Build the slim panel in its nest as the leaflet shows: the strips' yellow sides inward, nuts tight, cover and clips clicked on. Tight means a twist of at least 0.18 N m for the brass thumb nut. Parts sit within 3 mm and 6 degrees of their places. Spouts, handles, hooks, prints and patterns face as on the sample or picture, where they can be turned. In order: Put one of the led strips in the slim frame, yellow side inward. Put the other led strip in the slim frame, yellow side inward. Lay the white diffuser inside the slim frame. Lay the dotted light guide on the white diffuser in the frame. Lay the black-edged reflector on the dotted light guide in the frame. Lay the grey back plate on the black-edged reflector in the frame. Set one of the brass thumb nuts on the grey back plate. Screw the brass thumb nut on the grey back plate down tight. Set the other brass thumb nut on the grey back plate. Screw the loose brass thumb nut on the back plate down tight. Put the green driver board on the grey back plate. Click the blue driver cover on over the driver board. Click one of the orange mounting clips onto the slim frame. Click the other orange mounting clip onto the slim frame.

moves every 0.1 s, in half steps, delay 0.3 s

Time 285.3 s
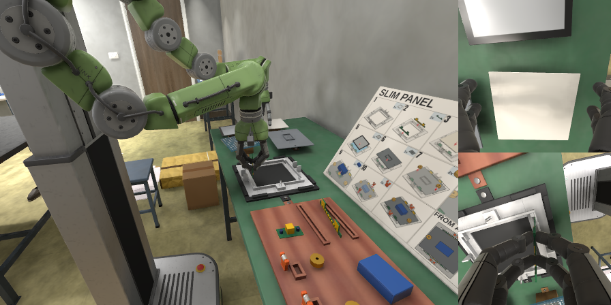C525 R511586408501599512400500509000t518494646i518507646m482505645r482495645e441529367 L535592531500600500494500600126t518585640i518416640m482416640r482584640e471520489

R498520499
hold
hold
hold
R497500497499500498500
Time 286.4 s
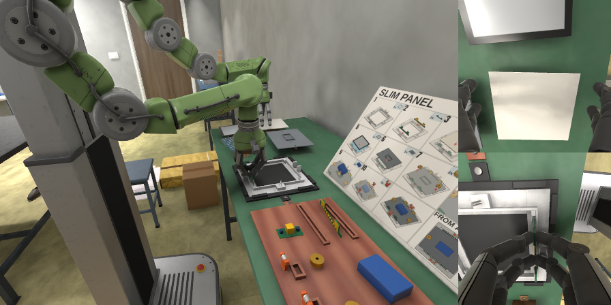C525 R509594410500599512401502483000t518494646i518507646m482505645r482495645e441530366 L535592531500600500494500600126t518585640i518416640m482416640r482584640e471520489

R498506499
hold
hold
hold
Rt500510495i500486493m500487493r500513493
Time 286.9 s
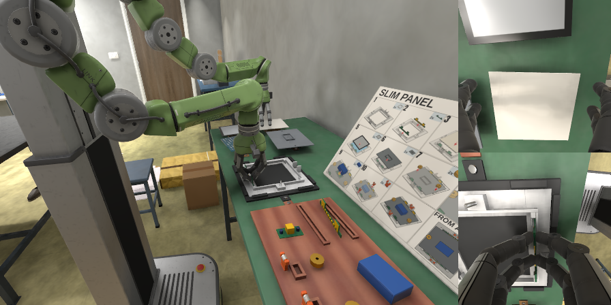C525 R509597410499599512401502483000t518494646i518507646m482505645r482495645e441531367 L535592531500600500494500600126t518585640i518416640m482416640r482584640e471520489

Rt500501500i500499500m500499500r500501500
Rt500499500i500501500m500501500r500499500
Rt500498500i500501500m500501500r500499500
Rt500498499i500501499m500501499r500499499
R499496498t500498499i500502499m500502499r500498499
R499480498t500495500i500505500m500505500r500495500
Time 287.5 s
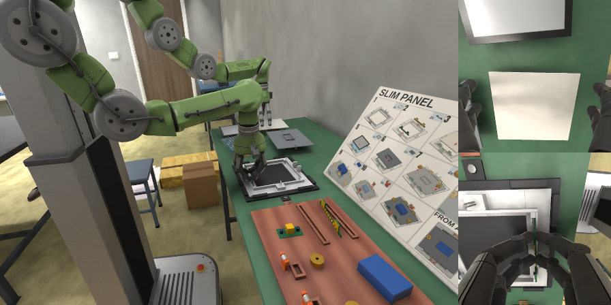C525 R509597410500599512401502483001t518492647i518509647m482507646r482493646e441531366 L535592531500600500494500600126t518585640i518416640m482416640r482584640e471520489

R502464493m500506501r500494501
R517458472500502500500
R539462447500506500500m500503501r500497501
R556476427501508502500
R569490413499508502500
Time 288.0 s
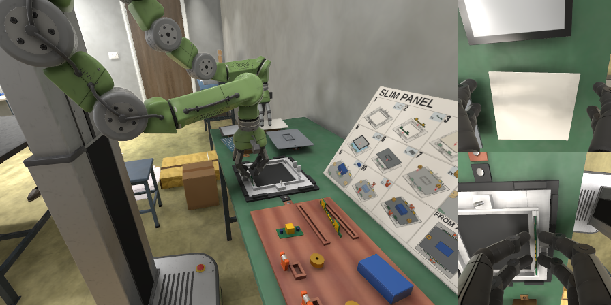C525 R509593410500599512401502483010t518487646i518513646m482511646r482489645e441530366 L535592531500600500494500600126t518585640i518416640m482416640r482584640e471520489

R571496408498508501500
R571496408498506499500m500501500
R571498408499506498500
R571496408500508500500
R571496408498508501500
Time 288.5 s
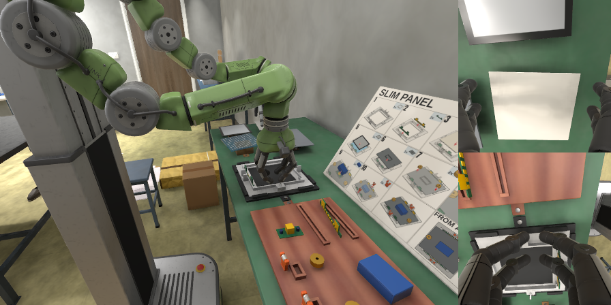C525 R524588391499599512401501490012t518486646i518514646m482514646r482486646e449528367 L535592531500600500494500600126t518585640i518416640m482416640r482584640e471520489

R571496408498508499500
R565498416498508499500r500499500
R558500427498506501500
R538512451498504501500
R517522474
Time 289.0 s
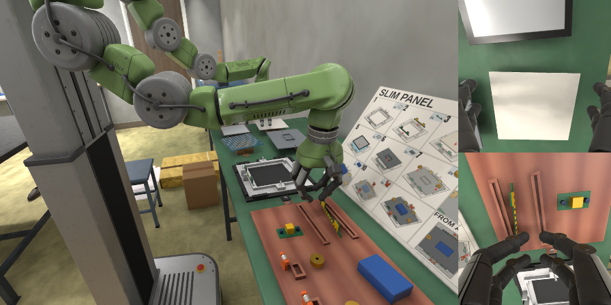C525 R545587365500599512400500497012t518486646i518514646m482515646r482486646e466524362 L535592531500600500494500600126t518585640i518416640m482416640r482584640e471520489

R504518491499502498500
hold
hold
hold
hold
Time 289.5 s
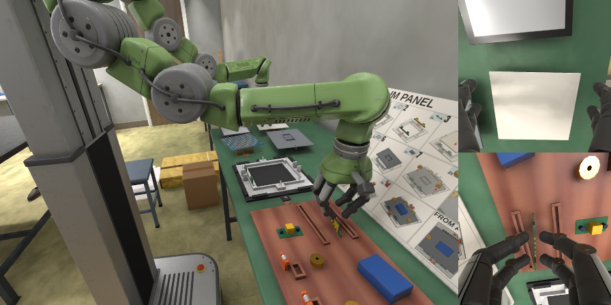C525 R553591356500599512400500500012t518486646i518514646m482515646r482485646e476521358 L535592531500600500494500600126t518585640i518416640m482416640r482584640e471520489

hold
R500512500
R500526500
R498530501
R496526501499498498500
R498516499
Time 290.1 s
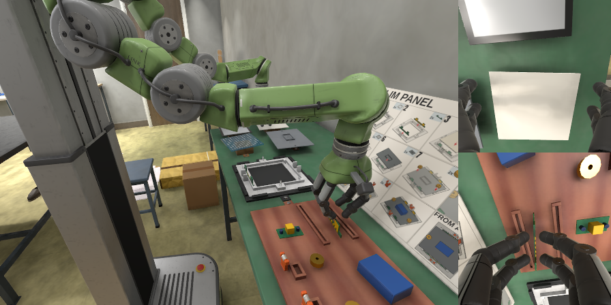C525 R553591356500599512400500500012t518486646i518514646m482515646r482485646e476521358 L535592531500600500494500600126t518585640i518416640m482416640r482584640e471520489

hold
hold
hold
Rt500505500i500496500m500495500r500504500
hold
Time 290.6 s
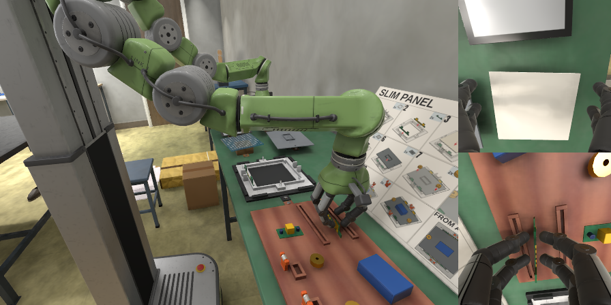C525 R553598356500599512400501499012t518486646i518514646m482515646r482485646e477522358 L535592531500600500494500600126t518585640i518416640m482416640r482584640e471520489

Rt500505500i500496500r500504500
Rt500505500i500495500m500495500r500505500
Rt500505500m500495500
Rt500502500i500498500m500495500r500505500
Rm500498500r500502500
Rt500508496i500487494m500490495r500510495
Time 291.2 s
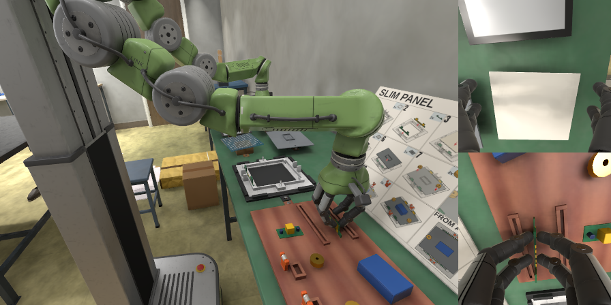C525 R553597356501599512400501499002t518492647i518510646m482510647r482490646e477522358 L535592531500600500494500600126t518585640i518416640m482416640r482584640e471520489

Rt500516492i500477488m500480488r500520489
R498496499t500521488i500471483m500473483r500527483
R498482499r500526484
R499466502
R497450520500498500500t500519489
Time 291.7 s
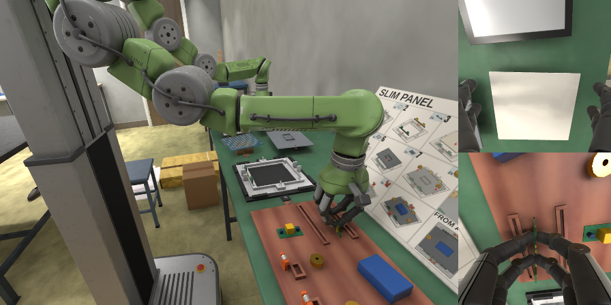C525 R553598356501599512400501499000t518494646i518508646m482505646r482494646e477522358 L535592531500600500494500600126t518585640i518416640m482416640r482584640e471520489

R494444543500496500500
R490460574500494500500
R487484600501492502500
R487496612501492502500
R487496614502492499500
